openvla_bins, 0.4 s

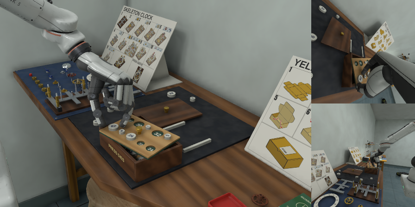R -120 48 910, -1 99 12, 100 1 0, 19, tips 21 38 176, 22 96 178, 9 62 101, -14 58 90, -31 57 82. Base. Camera 555, 1 -89 -45

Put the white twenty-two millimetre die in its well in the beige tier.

120 114 136 136 129 129 35 128 128 128 128 128 128 128 128 130 128 127 130 128 128 129 128 128 128
